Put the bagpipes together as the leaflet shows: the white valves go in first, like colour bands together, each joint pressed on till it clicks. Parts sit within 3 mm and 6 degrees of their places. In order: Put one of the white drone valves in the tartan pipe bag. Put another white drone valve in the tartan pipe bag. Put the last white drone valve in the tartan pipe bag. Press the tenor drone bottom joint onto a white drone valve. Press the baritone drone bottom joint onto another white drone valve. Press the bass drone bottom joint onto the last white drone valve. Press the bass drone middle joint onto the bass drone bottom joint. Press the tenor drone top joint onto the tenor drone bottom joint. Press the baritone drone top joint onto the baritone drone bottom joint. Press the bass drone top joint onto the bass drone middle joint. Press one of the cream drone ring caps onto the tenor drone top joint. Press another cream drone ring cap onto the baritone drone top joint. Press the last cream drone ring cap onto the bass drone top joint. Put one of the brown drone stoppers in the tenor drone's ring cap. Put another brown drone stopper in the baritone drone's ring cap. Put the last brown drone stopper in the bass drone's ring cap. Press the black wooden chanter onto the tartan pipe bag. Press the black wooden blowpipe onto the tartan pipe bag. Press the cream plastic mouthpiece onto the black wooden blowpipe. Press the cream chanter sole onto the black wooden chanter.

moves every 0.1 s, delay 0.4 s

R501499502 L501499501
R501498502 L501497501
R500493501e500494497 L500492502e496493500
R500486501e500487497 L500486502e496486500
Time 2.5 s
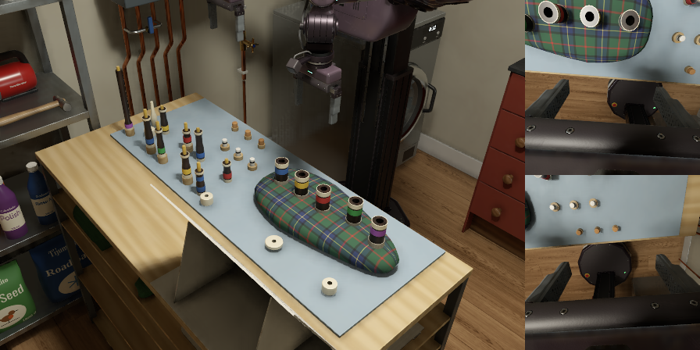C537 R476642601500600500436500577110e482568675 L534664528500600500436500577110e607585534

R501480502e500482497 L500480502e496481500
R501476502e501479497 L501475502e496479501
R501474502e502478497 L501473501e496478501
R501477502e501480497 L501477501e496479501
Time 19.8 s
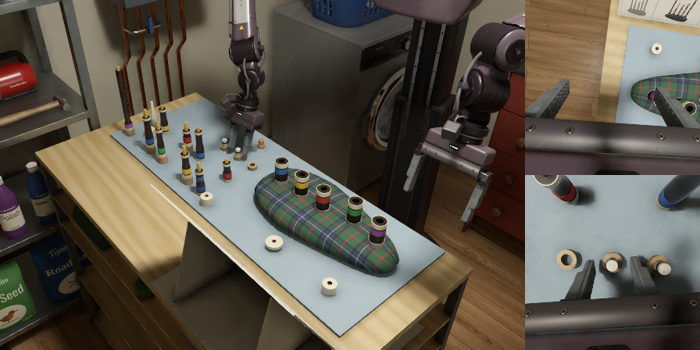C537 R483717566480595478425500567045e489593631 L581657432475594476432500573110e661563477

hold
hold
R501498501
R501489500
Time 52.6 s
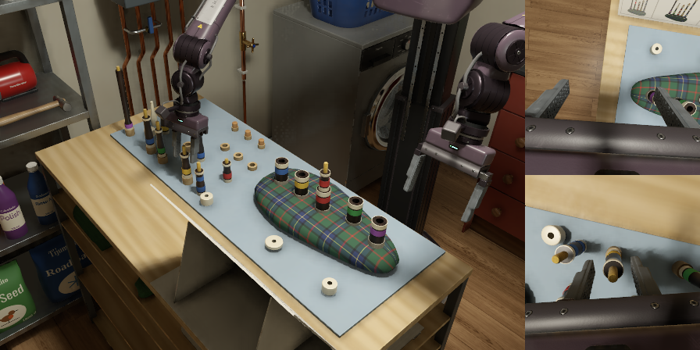C537 R448704537489598483416500554046e490593601 L581657432475594476432500573110e662563477

R501499501500500500466
hold
hold
R501497501
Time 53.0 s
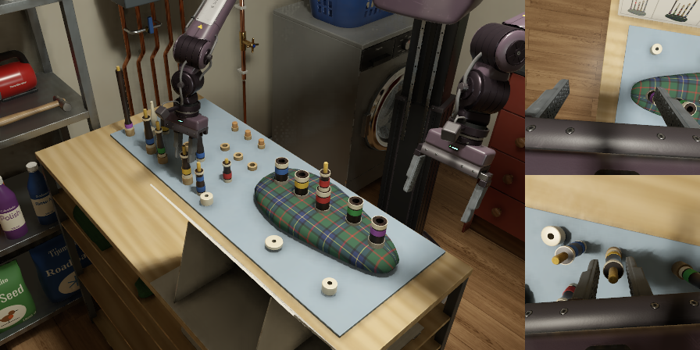C537 R448704536489598484416500554023e490593601 L581657432475594476432500573110e661563477

R501488501
R502477501
R507466502500499500500e494480511
R514459501500497500500e493477513
R527461498500495500500e495478514
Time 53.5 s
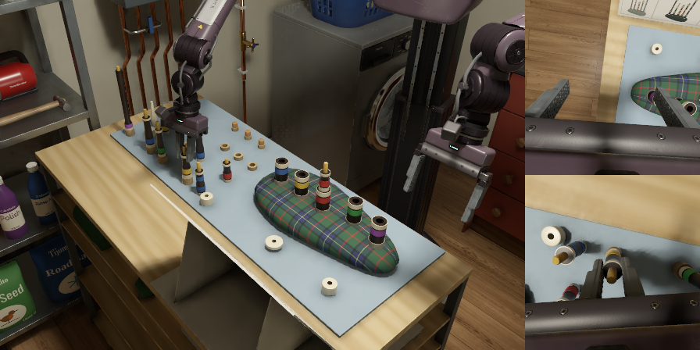C537 R448703536489598484416500554022e490592602 L581657431475594476432500573110e661563477

R540466494500494500500e497481511
R547475489500493500500
R550482483500492499500
R550488478501491499500
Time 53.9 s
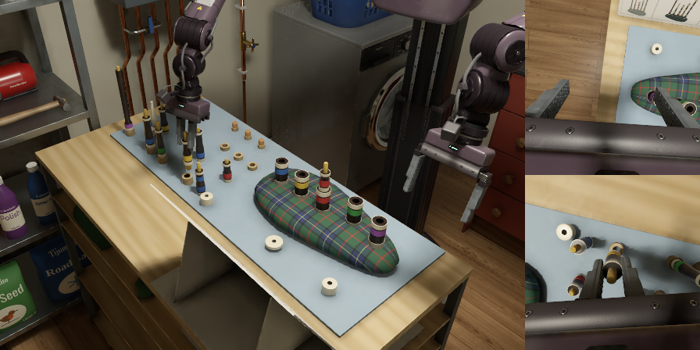C537 R452688536489598483414500552022e487582610 L580657432475594476432500573110e662563477

R548490472500491500500
R547491470500491500500e506497470
R546490470500491500500e508495466
R546488471500491500500
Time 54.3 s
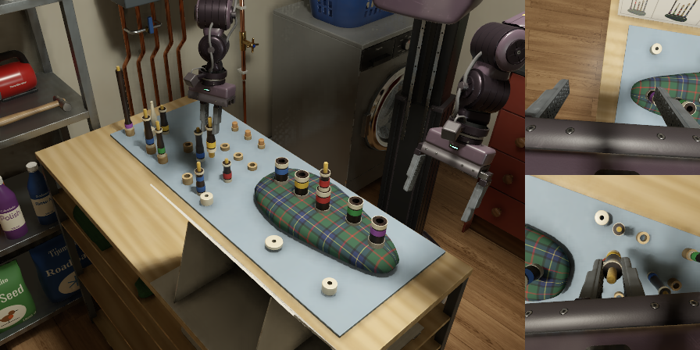C537 R473678530491598482409500542022e487579609 L581657432475594476432500573110e661563477

R547487473500491500500
R548487477500491499500
R549489482500492499500e513497470
R547494488499494500500
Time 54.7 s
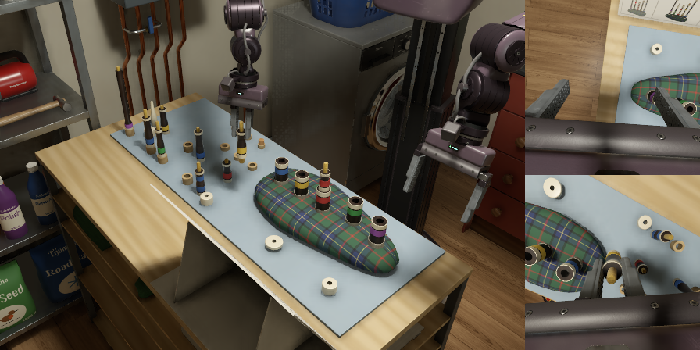C537 R493674516494598481404499529022e489577597 L581657431475594476432500573110e661563477

R542499493499496500500
R530504498500497500500
R517507500
R507505501
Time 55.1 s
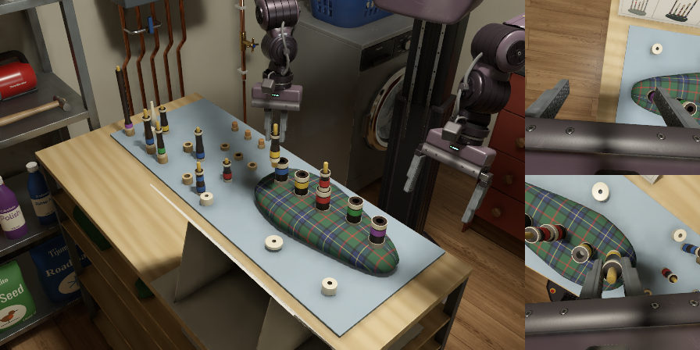C537 R514670506497598481401500516022e494576585 L581657431475594476432500573110e661563477

hold
hold
hold
hold
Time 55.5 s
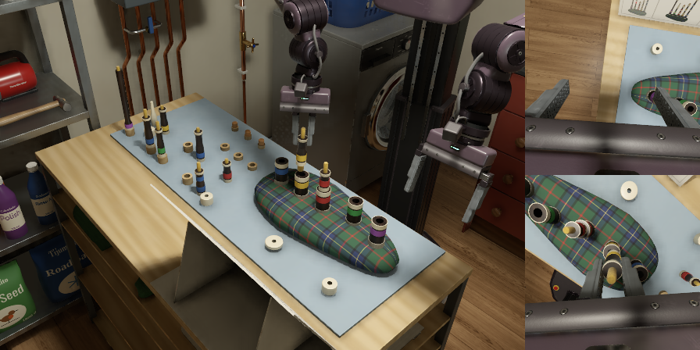C537 R526672504497598480401500513022e497578581 L581657431475594476432500573110e661563477

hold
R499499502
hold
R499499503
hold
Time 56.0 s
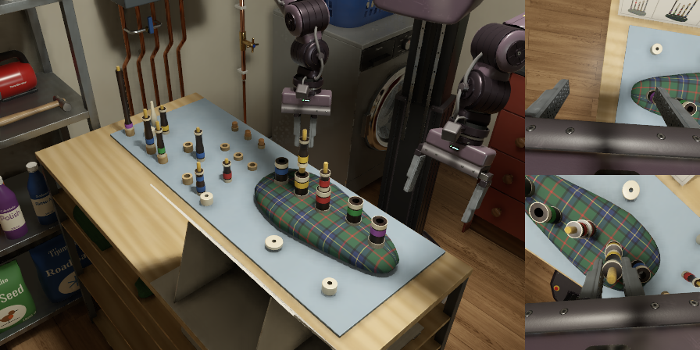C537 R526672504497598480401500513022e497578581 L581657431475594476432500573110e661563477

hold
hold
R501500501
R501502500
R501504500
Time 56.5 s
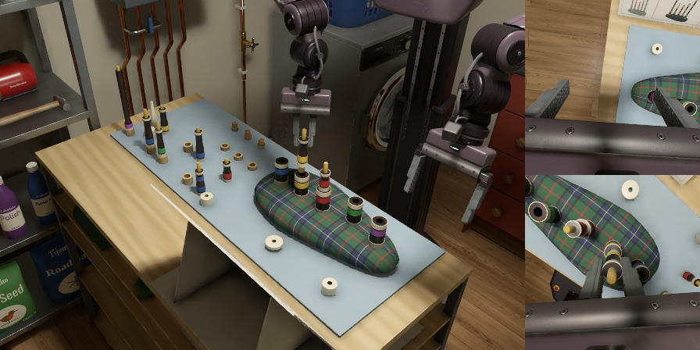C537 R525672505497598480401500513022e496578581 L581657431475594476432500573110e661563477

R500504501
R500504502
R500505502
R500505502
R500505502
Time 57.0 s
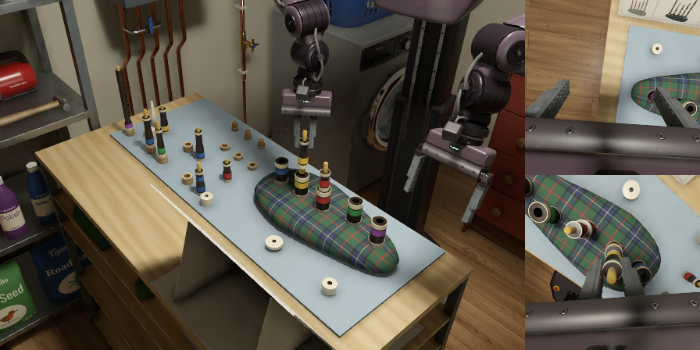C537 R526673504497598480401500513022e497579581 L581657431475594476432500573110e661563477

R500505502
R500506502
R500507502
R500506502
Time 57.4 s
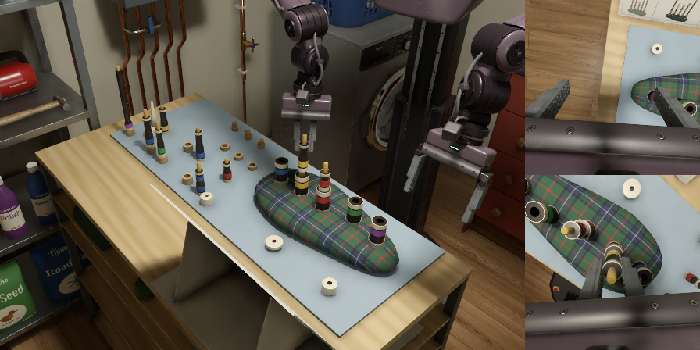C537 R526676504497598480401500513022e497581580 L581657431475594476432500573110e661563477

R500506502
R500508502
R500510502
hold
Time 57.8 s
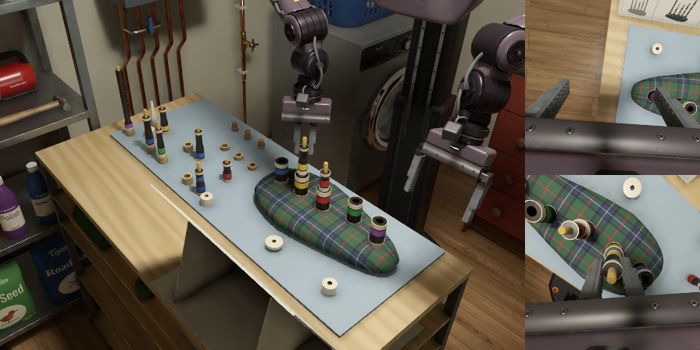C537 R526678504497598480401500513022e497582580 L581657431475594476432500573110e661563477

R500506502
hold
hold
R500503502e502500497
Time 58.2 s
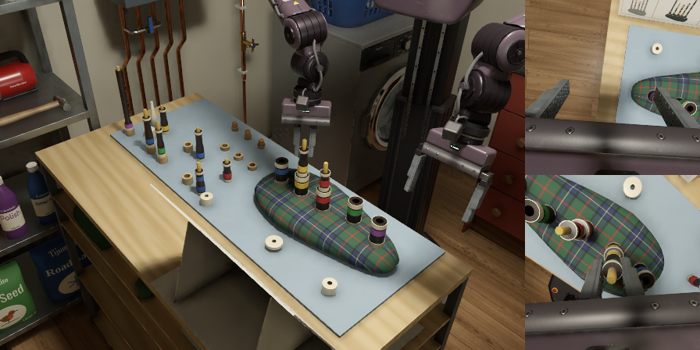C537 R525679504497598480401500513022e497583580 L581657432475594476432500573110e661563477

R500501502500499500525e501497498
R500500502
R501500502500500500500
hold
hold
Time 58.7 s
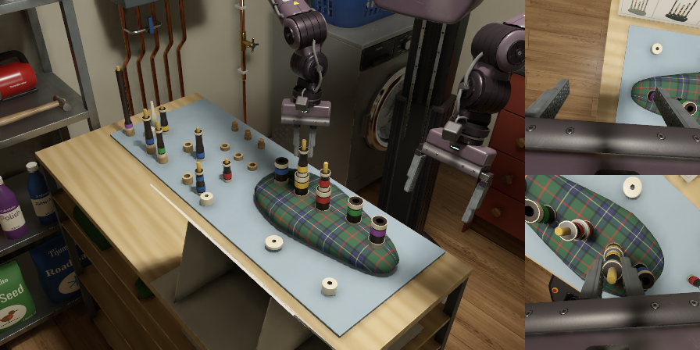C537 R525679504497598480401500513022e498582580 L581657431475594476432500573110e661563477

hold
R499498503
R499497512
R498495522
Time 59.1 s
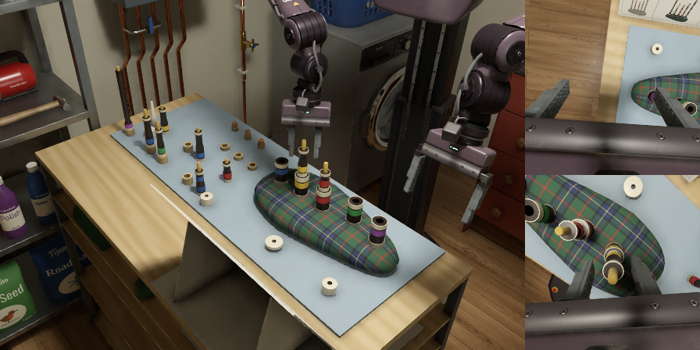C537 R526679504497598480401500513047e498582580 L581657431475594476432500573110e661563477

R490494533
R480495540
R470499539500503499500e484497539
R462502534500507499500e487496538
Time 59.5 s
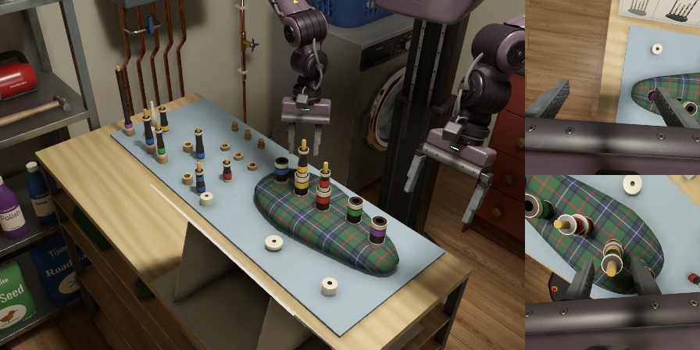C537 R525678509497598480401500513047e495581584 L581657431475594476432500573110e661563477

R456503529499509500500e490497537
R454503526499510501500e493499534
R454503525499512501500e495500532
R454501525498514500500e497499531
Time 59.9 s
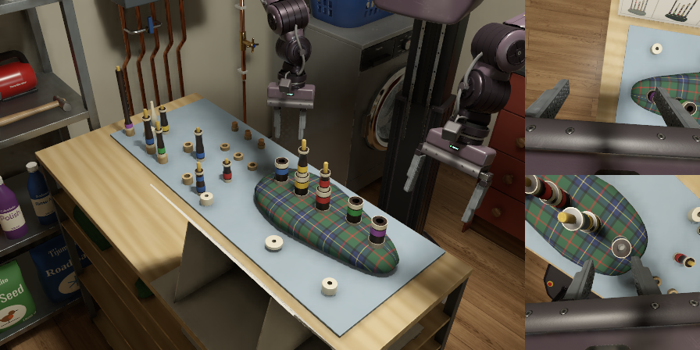C537 R513677525497598480402500518047e488579601 L581657432475594476432500573110e661563477

R454501527498514500500e499498528
R453501527499515501500e500501525
R453501526499515501500e501502521
R454501526498515501500e502502519
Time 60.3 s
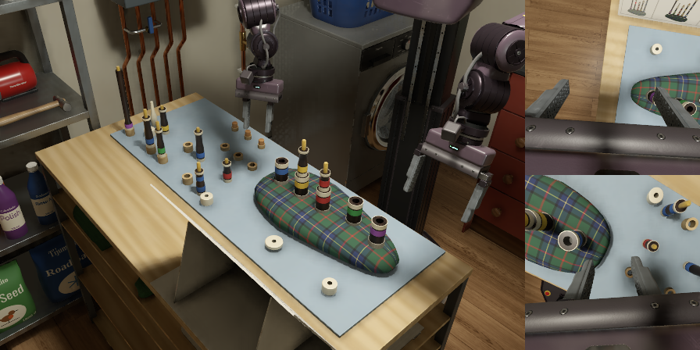C537 R493679536492597479406500535047e486578617 L581657431475594476432500573110e661563477

R454502526498516502500e502501515
R454503526499516502500e502502512
R455503526499515501500e501501507
R455503527499514501500
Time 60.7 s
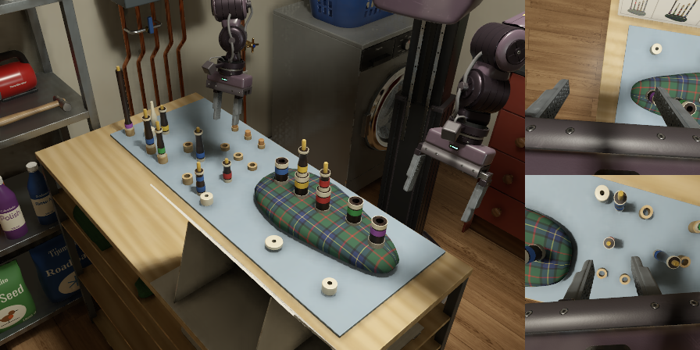C537 R472679547487597479417501555047e486579629 L581657432475594476432500573110e661563477

R455502527499513502500
R455501526499512502500
R455501527499511501500
R457500527499510501500
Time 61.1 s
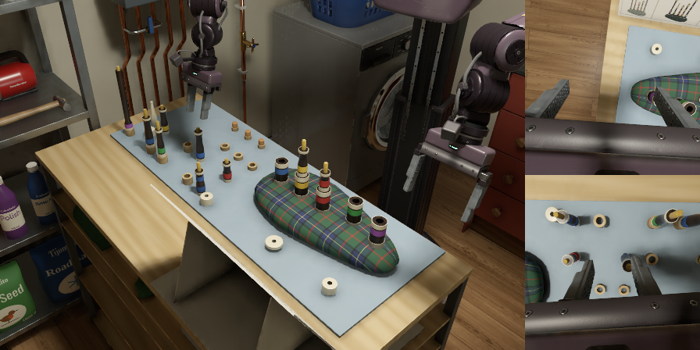C537 R451681559481596481432500573047e487579634 L581657432475594476432501573110e661563477

R461500524500507501500e498500489
R467501519500503501500
R477503512
R487506507
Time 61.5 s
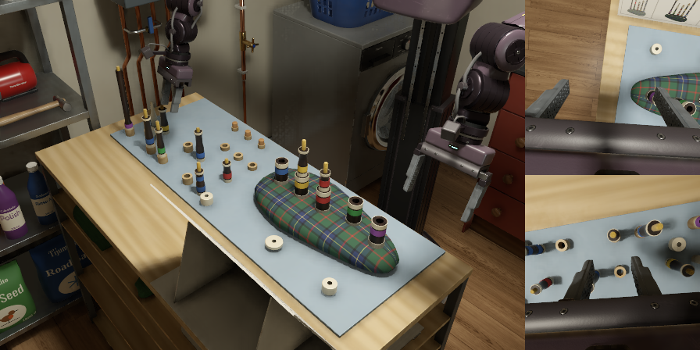C537 R431682571476596484445501584047e488580636 L580657432475594476432501573110e661563477

R495503503
hold
R502498501
hold
